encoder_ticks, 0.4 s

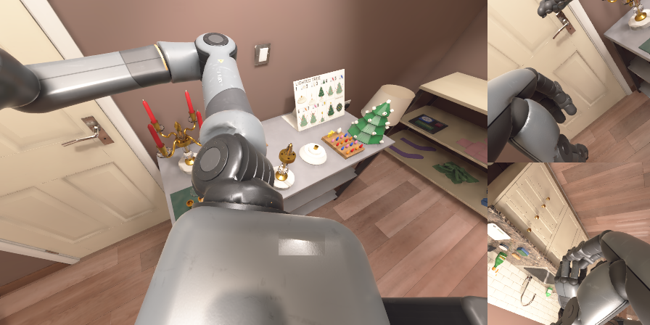R joints 59 96 -50 119 -28 37 -46, 517 -76 548, 44 87 24, -3 28 -96, 96, tips 17 -13 122, 29 106 123, 6 107 125, -18 107 121. L joints 62 75 -39 125 99 -67 4, 509 102 410, 2 -1 -100, -48 88 -1, 39, tips 17 -19 124, 26 -75 125, 6 -75 125, -13 -40 67. Torso joints 719. Base. Head -84 50. Camera 59 -77 689, 7 -64 -77, -99 -10 0
2722,3136,1478,3403,1731,2464,1529,96,17,-13,122,29,106,123,6,107,125,-18,107,121,2755,2898,1610,3471,3170,1280,2092,39,17,-19,124,26,-75,125,6,-75,125,-13,-40,67,719,0,0,2048,1092,2617

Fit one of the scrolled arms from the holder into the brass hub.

2644,3147,1524,3431,2084,2159,1906,96,17,-13,122,29,106,124,6,107,125,-18,107,121,2755,2898,1609,3471,3170,1280,2093,39,17,-19,124,26,-75,125,6,-75,125,-13,-41,67,719,0,0,2048,1092,2617
